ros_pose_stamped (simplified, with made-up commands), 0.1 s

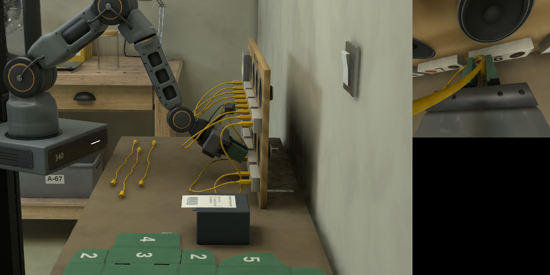R 614 171 72, 76 41 -51, 41 -91 -12, 20. Base. Camera 1282 -1488 568, -41 88 -25, 91 42 1
pose: {position: {x: 0.6137, y: 0.1711, z: 0.0721}, orientation: {x: -0.854, y: -0.154, z: -0.473, w: 0.153}}
gripper: {position: 0.0195}
base: {forward: 0.0000, left: 0.0000, turn_left: 0.000}

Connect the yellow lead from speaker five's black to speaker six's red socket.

pose: {position: {x: 0.6137, y: 0.1711, z: 0.0714}, orientation: {x: -0.854, y: -0.154, z: -0.474, w: 0.153}}
gripper: {position: 0.0230}
